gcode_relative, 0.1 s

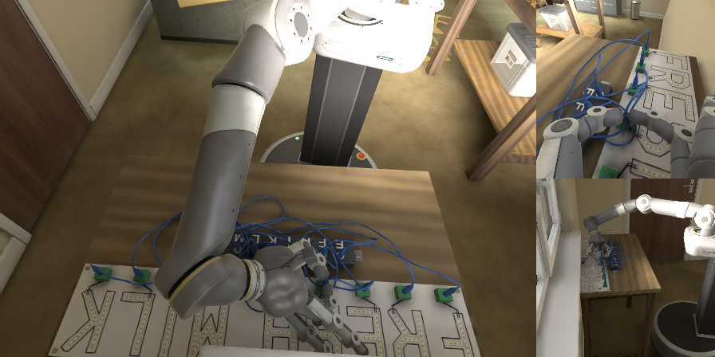R 684 107 56, -42 67 -60, 85 53 -1, 6, tips 0 -16 158, 30 122 159, 0 14 161, -30 125 157. Base. Camera 892 53 645, -54 -19 -82, -35 94 2

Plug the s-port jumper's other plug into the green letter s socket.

G91 G1 X0.0 Y0.0 Z0.0 A0.0 B0.0 C0.0 S3.1
M100 (middle) 0.0 -1.7 0.2
